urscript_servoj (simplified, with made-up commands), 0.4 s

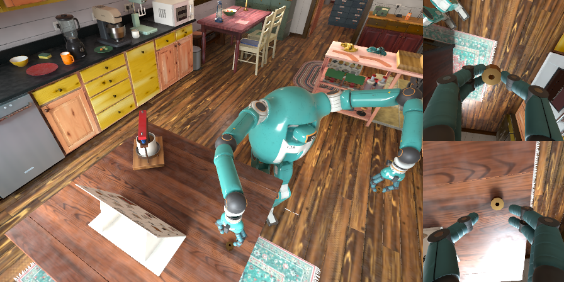R joints 81 69 -66 46 91 -93 -46, 544 -525 1001, 1 0 -100, 75 66 0, 51, tips 0 -34 145, 12 34 146, -12 34 146. L joints 122 65 -125 96 -60 61 94, 479 269 989, 0 -1 -100, 55 84 0, 22, tips 0 19 145, 12 -20 146, -12 -21 146. Torso joints 487. Base. Camera 932 -725 1898, -71 20 -67, 24 97 3
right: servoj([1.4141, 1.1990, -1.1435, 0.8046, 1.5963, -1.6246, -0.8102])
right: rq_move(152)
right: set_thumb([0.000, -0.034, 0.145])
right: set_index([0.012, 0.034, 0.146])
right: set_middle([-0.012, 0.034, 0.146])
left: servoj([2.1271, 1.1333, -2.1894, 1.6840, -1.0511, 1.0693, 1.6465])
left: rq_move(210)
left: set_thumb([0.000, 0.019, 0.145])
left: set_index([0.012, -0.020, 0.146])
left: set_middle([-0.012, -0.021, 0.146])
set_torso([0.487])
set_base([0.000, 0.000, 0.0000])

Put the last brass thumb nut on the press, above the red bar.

right: servoj([1.3421, 1.1538, -1.1339, 0.7877, 1.5847, -1.5495, -0.8069])
right: rq_move(193)
right: set_thumb([0.000, -0.019, 0.143])
right: set_index([0.012, 0.022, 0.145])
right: set_middle([-0.012, 0.023, 0.145])
left: servoj([2.1282, 1.1339, -2.1893, 1.6849, -1.0512, 1.0698, 1.6469])
left: rq_move(240)
left: set_thumb([0.000, -0.012, 0.129])
left: set_index([0.012, 0.006, 0.134])
left: set_middle([-0.012, 0.008, 0.133])
